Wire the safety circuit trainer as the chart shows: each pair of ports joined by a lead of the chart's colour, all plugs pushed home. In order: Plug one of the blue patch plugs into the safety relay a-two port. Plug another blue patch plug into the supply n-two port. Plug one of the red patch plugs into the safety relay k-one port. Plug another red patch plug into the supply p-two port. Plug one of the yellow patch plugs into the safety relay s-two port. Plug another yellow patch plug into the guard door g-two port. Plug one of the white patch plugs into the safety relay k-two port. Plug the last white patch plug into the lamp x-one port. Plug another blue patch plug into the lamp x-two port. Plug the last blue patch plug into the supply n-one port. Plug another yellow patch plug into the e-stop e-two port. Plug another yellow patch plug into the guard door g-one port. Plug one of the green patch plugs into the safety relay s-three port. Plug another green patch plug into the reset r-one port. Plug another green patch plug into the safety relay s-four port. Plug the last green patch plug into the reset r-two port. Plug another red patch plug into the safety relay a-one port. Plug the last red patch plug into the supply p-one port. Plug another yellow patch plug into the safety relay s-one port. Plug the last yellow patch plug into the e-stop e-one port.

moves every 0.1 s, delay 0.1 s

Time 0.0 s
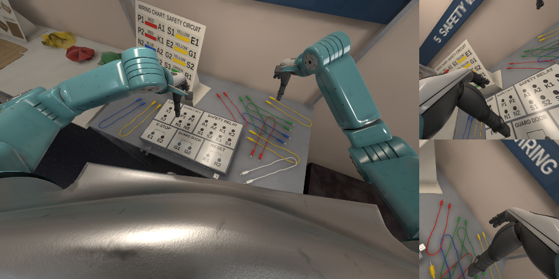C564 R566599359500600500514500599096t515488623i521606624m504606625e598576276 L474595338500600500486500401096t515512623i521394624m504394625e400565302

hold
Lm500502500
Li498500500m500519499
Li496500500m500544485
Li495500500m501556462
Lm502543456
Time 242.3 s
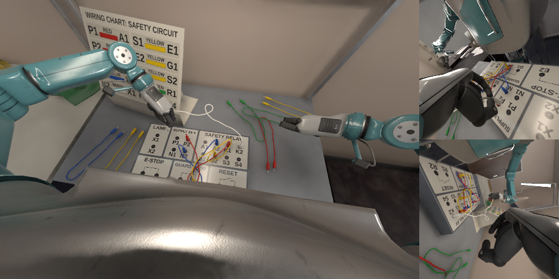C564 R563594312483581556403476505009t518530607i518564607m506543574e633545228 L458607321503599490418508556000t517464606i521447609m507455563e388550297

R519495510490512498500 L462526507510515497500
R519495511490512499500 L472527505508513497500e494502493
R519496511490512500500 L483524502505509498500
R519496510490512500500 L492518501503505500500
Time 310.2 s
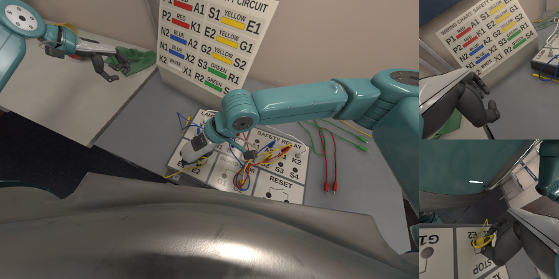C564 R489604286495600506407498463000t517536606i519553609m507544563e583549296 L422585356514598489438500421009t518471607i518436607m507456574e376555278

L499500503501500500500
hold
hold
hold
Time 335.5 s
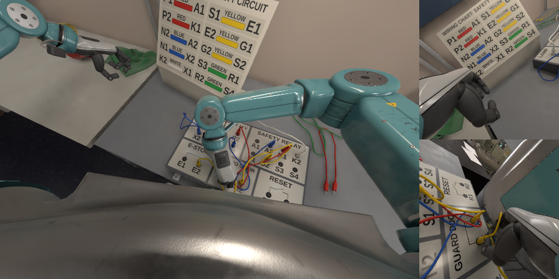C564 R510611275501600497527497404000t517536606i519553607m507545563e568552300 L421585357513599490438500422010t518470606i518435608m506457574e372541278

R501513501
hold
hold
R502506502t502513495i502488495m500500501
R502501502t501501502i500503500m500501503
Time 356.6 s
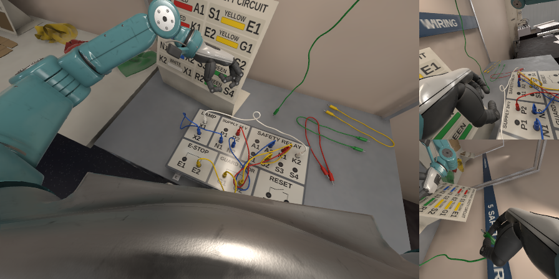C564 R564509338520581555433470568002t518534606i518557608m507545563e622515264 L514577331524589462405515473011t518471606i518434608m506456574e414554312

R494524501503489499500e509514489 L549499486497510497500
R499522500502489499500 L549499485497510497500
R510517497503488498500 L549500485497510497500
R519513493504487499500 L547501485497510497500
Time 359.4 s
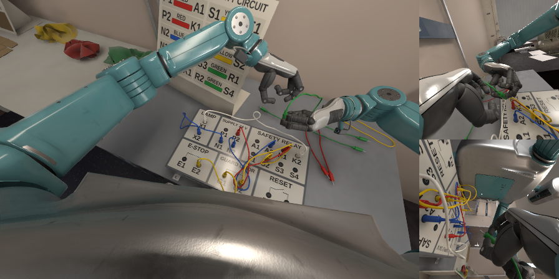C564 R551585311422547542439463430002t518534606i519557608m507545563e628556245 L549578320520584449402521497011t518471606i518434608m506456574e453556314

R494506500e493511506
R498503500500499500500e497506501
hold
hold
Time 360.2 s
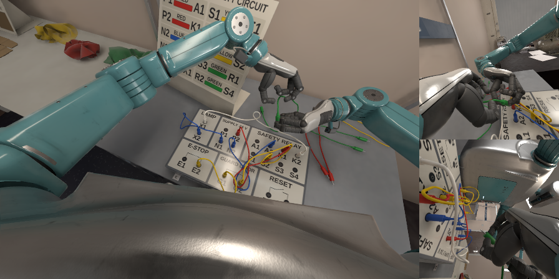C564 R548588311420546539443463427002t518534606i519557607m507545563e624562249 L549578320520584449402521497011t518471606i518434608m506456574e453555315

hold
hold
hold
hold
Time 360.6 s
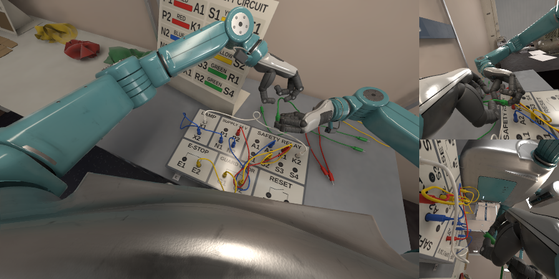C564 R548588311420546539443463427002t518534606i519557607m507545563e624562249 L549578320520584449402521497011t518471606i518434608m506456574e453555315

hold
hold
hold
hold
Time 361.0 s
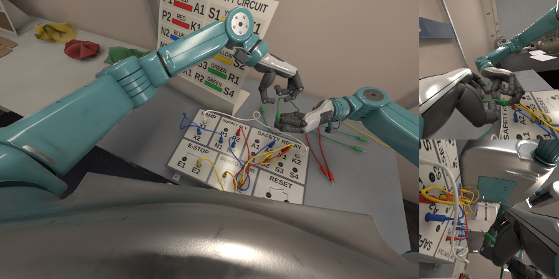C564 R548588311420546539443463427002t518534606i519557607m507545563e624562249 L549578320520584449402521497011t518471606i518434608m506456574e453555315

hold
hold
hold
hold
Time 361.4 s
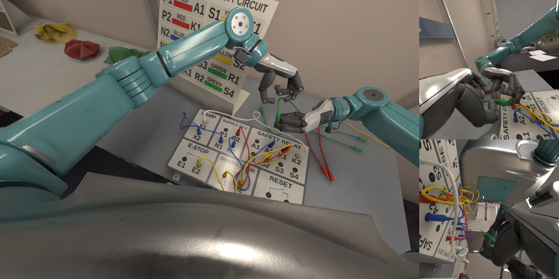C564 R548588311420546539443463427002t518534606i519557607m507545563e624562249 L549578320520584449402521497011t518471606i518434608m506456574e453555315

hold
hold
L500502499499498501500
L501503497499496503500
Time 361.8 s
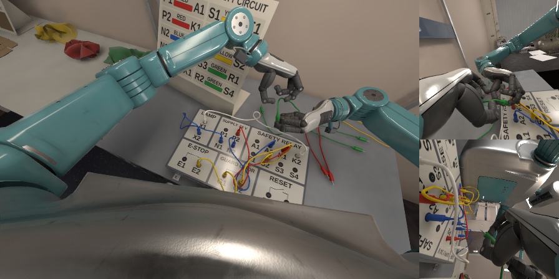C564 R548588311420546539443463427002t518534606i519557607m507545563e624562249 L549578320520584449402521497011t518471606i518434608m506456574e453555315

L501504496498494504500
L500505496498493504500
L500506496498493504500
L500505496497494504500
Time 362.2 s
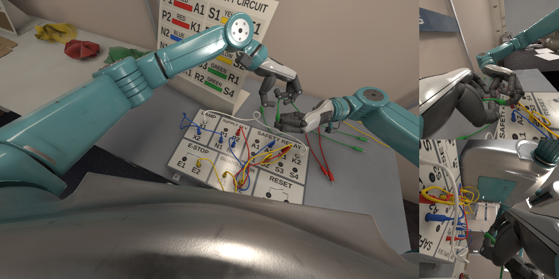C564 R548588311420546539443463427002t518534606i519557607m507545563e624562249 L549580318520584449402515488011t518471606i518434608m506456574e451556315

L500505496497494504500
L500505495498493504500
L500505495498494503500
L500506495498496502500
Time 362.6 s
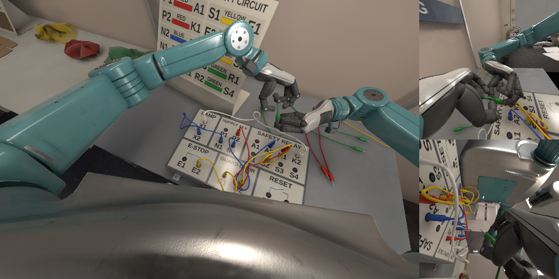C564 R548588311420546539443463427002t518534606i519557607m507545563e624562249 L549582316520583448403509478011t518471606i518434608m506456574e449556315

L500507494
L501506494
Rt501508496 L501504496
hold
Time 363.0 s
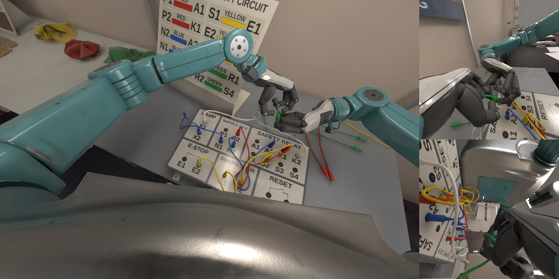C564 R548588311420546539443463427002t518534606i519557607m507545563e624562248 L549584314520582447403508475011t518471606i518434608m506456574e448557315

Lm501500501
hold
hold
hold
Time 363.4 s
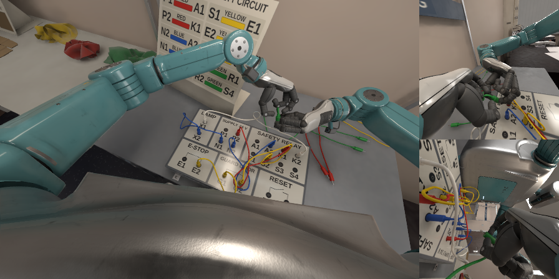C564 R548588311420546539443463427001t518535606i518557607m507545563e624562248 L550584314520582447403508475011t518471606i518434608m507456574e448557315

hold
hold
Lm499500500
hold
hold
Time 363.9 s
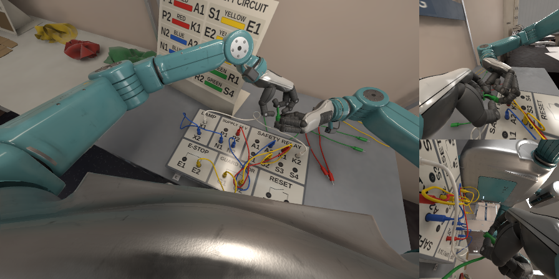C564 R548588311420546539443463427001t518535606i518557607m507545563e624562248 L550584314520582447403508475011t518471606i518434608m506456574e448557315

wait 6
Lm500501501
hold
hold
hold
hold
Lm500499500
hold
Lt500497500i500503500
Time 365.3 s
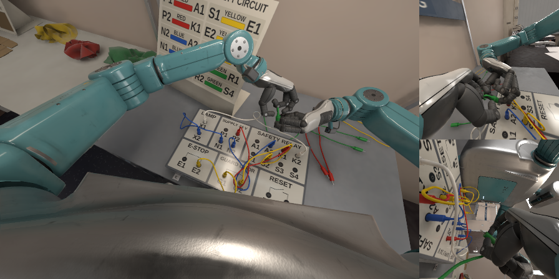C564 R548588311420546539443463427001t518535606i518557607m507545563e624562248 L550584314520582447403508475011t518471606i518434608m506457574e448557315

Lt500495500i500505500
hold
Li501505500
Li501505500
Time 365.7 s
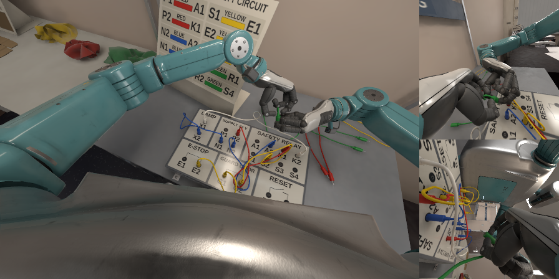C564 R548588311420546539443463427001t518535606i518557608m507545563e624562248 L550584314520582447403508475005t518467606i518438608m506456574e448557315

Lt500499500i501505500
Lt500498500i500505500
Lt500497500i500505500
Lt500497500i500505499
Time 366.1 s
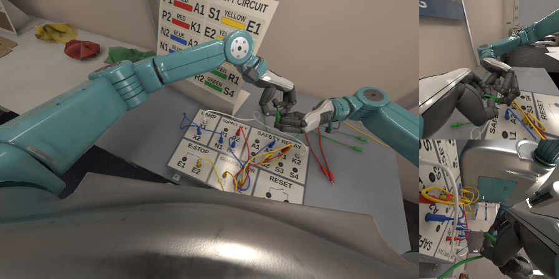C564 R548588311420546539443463427001t518535606i518557608m507545563e624562248 L550584314520582447403508475000t518465606i519444608m506456574e448557315

Lt500497500i501505499
Lt500500499i500502498
Lt500496498i501505497m500500498
Lt501492496i502509495m500500497
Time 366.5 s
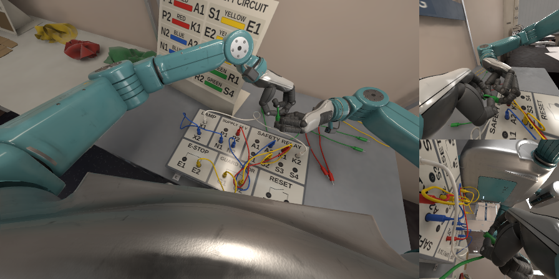C564 R548588311420546539443463427001t518535606i518557608m507545563e624562248 L550584314520582447403508475000t517464606i519446608m506456574e448557315

Lt501490495i502511494m500500497
Lm500500497
Lm500500497
Lm500500497
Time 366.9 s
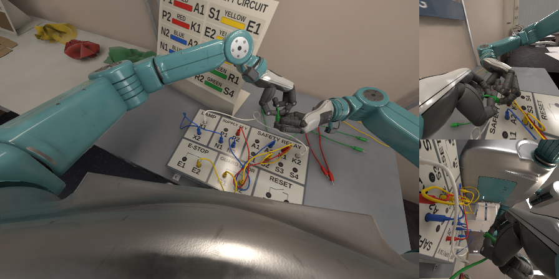C564 R548588311420546539443463427001t518535606i518557608m507545563e624562248 L550584314520582447403508475000t517464606i520447609m506456570e448557315

Lt502490494i501511493m500500497
hold
Lm500500497
hold
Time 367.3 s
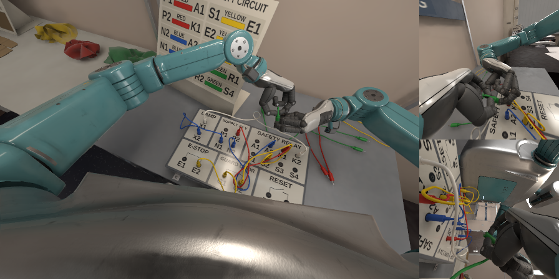C564 R548588311420546539443463427001t518535606i518557608m507545563e624562248 L550584314520582447403508475000t517463606i519447608m506456567e448557315

Rt502505498i501495498 Lm500500497
Rt500502499i500498499
Rt500499500i500501500
Rt500499500i500501500 Lm500499498
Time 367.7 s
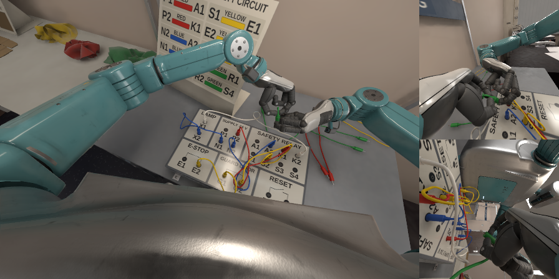C564 R548588311420546539443463427002t518535606i518558608m507545563e624562248 L550584314520582447403508475000t517463606i519447608m506456564e448557315

Rt500498500i500502500
Rt500497500i500502499
Rt500495500i500504499
Rt500498500
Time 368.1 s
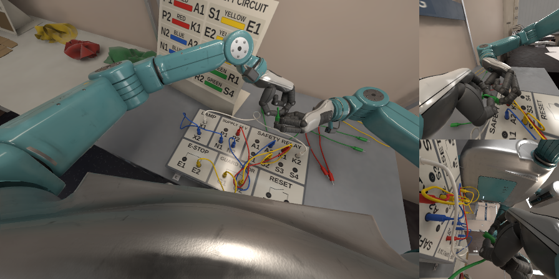C564 R548588312420546539443463427006t518532606i518561608m507545563e624562249 L550585314520582447403508475000t517463606i519447608m506455562e448557315

Rt500499500m500500501
Rm500499505
R500499500i499501500m500498507
R504497498m500498508
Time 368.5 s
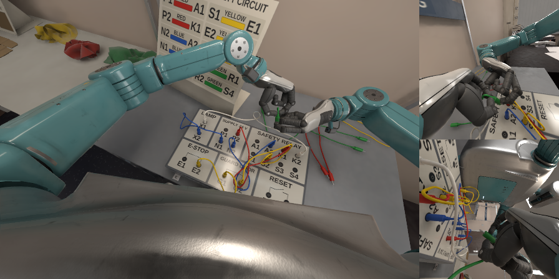C564 R548588312420546539443463427009t518530606i518563607m507545566e624562249 L550585314520582447403508475000t517463606i519447608m506455562e448557315

R510495496m500500506e503499493
R518496500500501500500m500500504e502501491 L500500500
R522498506501503499500e501503493 L500498500501500500500
R518505516501508496500e498507496 L500487499504500502500
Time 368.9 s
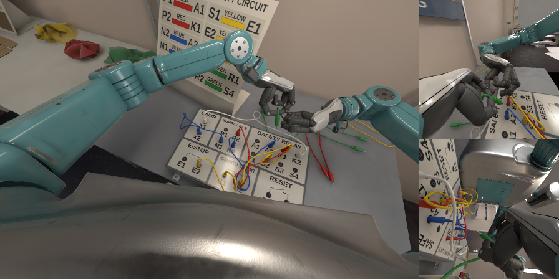C564 R554586311421546540442463428009t518530606i518564607m507543573e625562246 L550584314520582447403508475000t517463606i519447608m506455562e448557315

R512512523501512494500e495511499 L501475497508500503500
R507514526501513492500e495508502 L505467487512501504500
R505515526500512491500e496504506 L510470476515501505500
R503515526498512491500m500500501e497501508 L514491467516501505500
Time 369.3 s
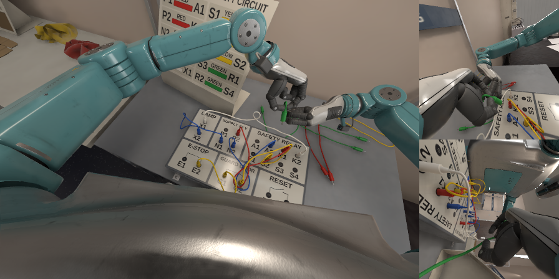C564 R559591321433553552428470438009t518530606i518564607m507543573e624565246 L551574311516590459403506477000t518464606i519447608m506455562e449549317

R501515525497512491500e497500509 L515516463516502505500
R500515524496511491500e497500511 L514531464516502505500
R500515523495511491500 L512537468517501505500
R500514523494511491500 L511542472517501505500
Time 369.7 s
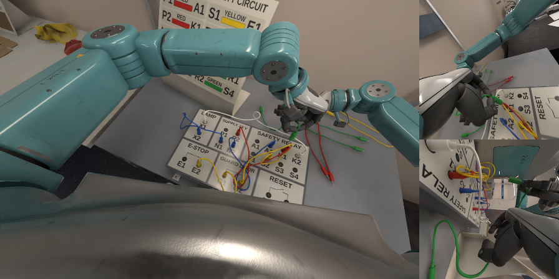C564 R560598332450563559415478452009t518530606i518564607m507543574e622566250 L557582297508598481402504480000t518464606i519447608m506455562e457542317

R500514522493510491500 L510542475516502504500
R499514521492510491500 L508538479514502503500e522526486
R499514521491510491500 L506532485511501503500e516535485
R499513521491510492500m499501500 L503523491506501502500e509530488
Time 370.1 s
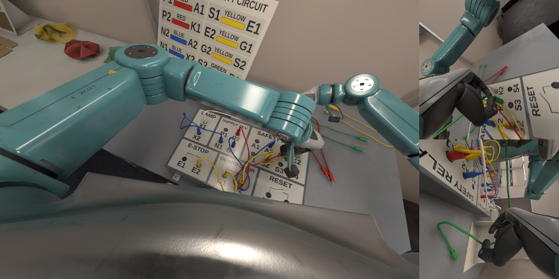C564 R560605342468575557407485467008t518530606i518564607m507543574e619566257 L560599288502600503402502483000t518463606i519447608m506455562e467548313

R499513521490510492500t499499500 L502515495e503520492
R498512522489510493500 L501507496t501490495e500514494
R498514521487510493500 L500503499t501492496i502508495e499510496
R498513521486511494500 L500501497500500500500t501490496i502509495
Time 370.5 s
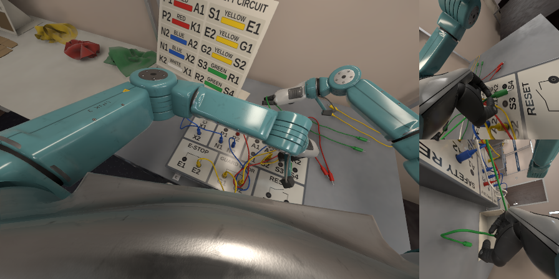C564 R561611349483586548402492481010t517530606i518564607m506544574e615564266 L561604287500600507401501483000t517463606i519448608m506455562e469557309

R498513521486511494500m501499500 Lt503490495i502509494
R498513521485511495500
R498513520485511495500i500499500
R498512519489509496500 Lt505489495i502509495
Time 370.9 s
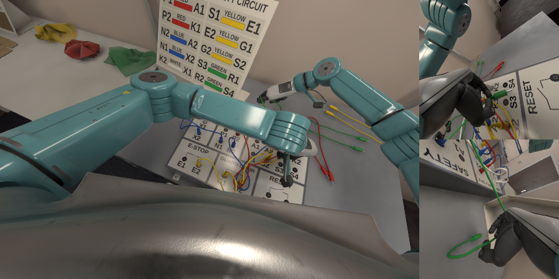C564 R560618356496595532400497495009t517529606i518564607m506544575e606563276 L560605288500600508402501482000t512463606i519450607m506455562e469559308

R499511516494507498500i499500501
R499507511496505499500m501499499
R499503506t501500500 Lt507488494i502510494
Ri499501500
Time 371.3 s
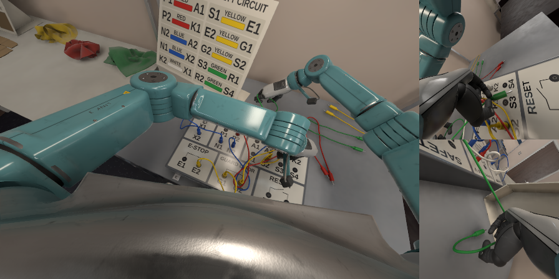C564 R560622360500597526400500500009t517529606i518563608m506544574e599563283 L560605288500600508402501483000t512463607i519450607m506455562e469559308

hold
hold
hold
Ri499502499
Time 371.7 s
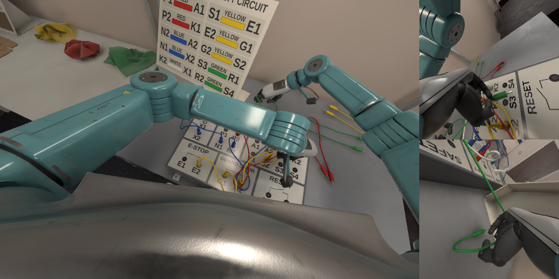C564 R560622360500597526400500500009t518530606i518563608m506543574e599563283 L560605288500600508402501483000t512463607i520451608m506455562e469559308

hold
R500499502 L501501493
R500499500 L501504492e501510495
R500500498 L501507490e501516493
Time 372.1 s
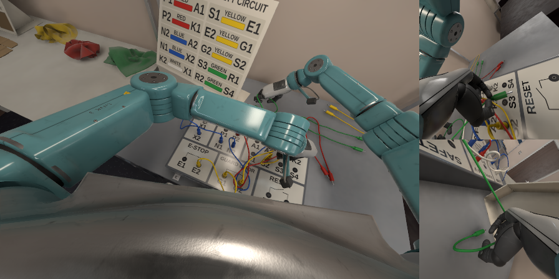C564 R560622359500597526400500500009t518530606i518565607m507543574e599563283 L560606287500600508402501483000t512463607i520451608m506455562e469559308

R500500497m499500500 L501509490e501516492
R500500496 L501509490
R501499495i499501501 L501508491
R500499496496502500500 L501505493
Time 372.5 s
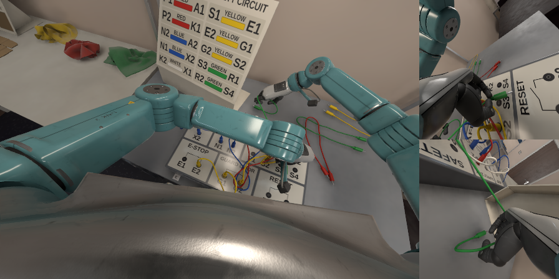C564 R560622357500597526400500500009t518530606i518565607m506543574e601563281 L561610285500600507401501483000t512463607i520450608m506455562e469565306

R501497497494501500500i499500501m501500500
R501494498491499500500 L500500497
R501492497488499500500i499499500
R500490496487498500500
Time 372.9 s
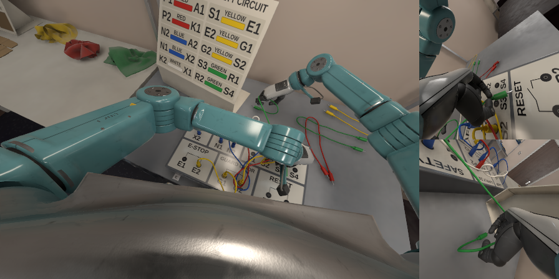C564 R561621355501598519400501500009t518530606i517565608m506543574e601562282 L561610284500600507401502483000t513463607i520450608m506455562e469566305

R501491495487498500500i499500499
R502491495487498500500
R501491494487498499500
R501491494487497499500
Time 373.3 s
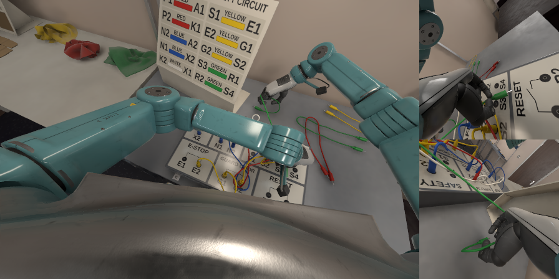C564 R562617352501600500400501496009t518530606i518564608m506543574e595558288 L561610284500600507401502483000t513463607i520450608m506455562e469566305

R501491495487497499500
R501491495487497499500t499500501
R501492494488497499500i499501500
R500493494491498499500 Lt505489494i502509494
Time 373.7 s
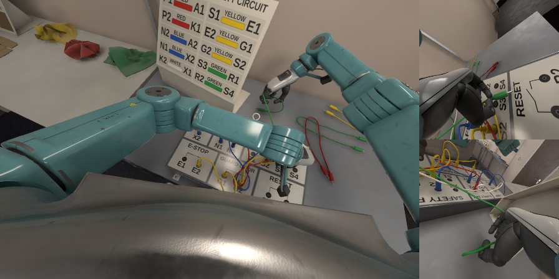C564 R563613350503598482400502491009t517529607i518564608m506543574e584553295 L561610284500600507401501483000t513463607i520450608m506455562e469566305

R499495496495499500500 Lt505492496i501506496
Lt505493497
Rt501500499
Ri500499500 Li501506496
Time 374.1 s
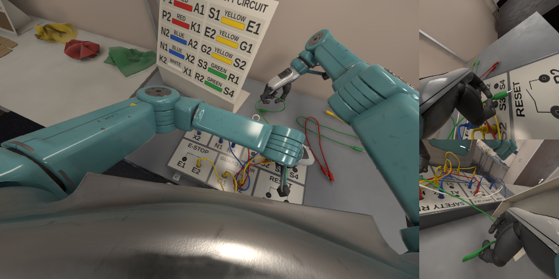C564 R563612348504597476401501490009t517529607i517565608m507543574e575550299 L561610284500600507401501483000t514463607i519450608m506455562e469566305

Lt504492496
hold
hold
R502501500502500500500t500499500i500501500 L500502500
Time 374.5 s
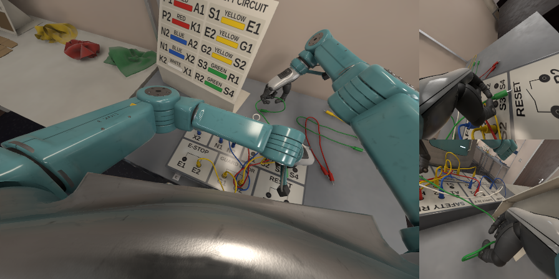C564 R563612348504597476401501490009t518530606i518564608m507543574e575550299 L561610284500600507401501483000t514464608i519450608m506455562e469566305

R503501498505500500500t499492501i499507500 L500503500e499509496
R504500495506500501500t498486501i498512500 L501505499e498513493
R503499495506500502500t498484504i498516505 L500506499e498512493
R502499496505500501500t497485511i498517513 L499507499
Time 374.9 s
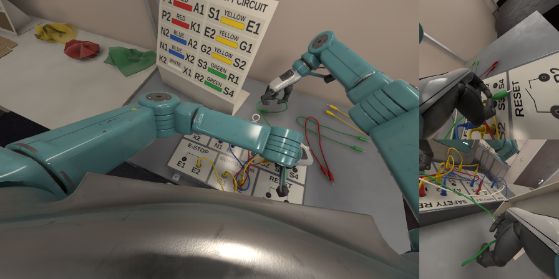C564 R564612347503598483401502490023t516520607i516573608m507543574e587554294 L561612284500600507401501483000t514464608i519450608m506455562e469569303

R502500497505500501500t499487515i499512516 L500507499
R503500498504500501500t500491513i500506511 L501506499
R502500498503500501500t501494507i501503505 L500505499
Rt502498503i500502502 L499505499
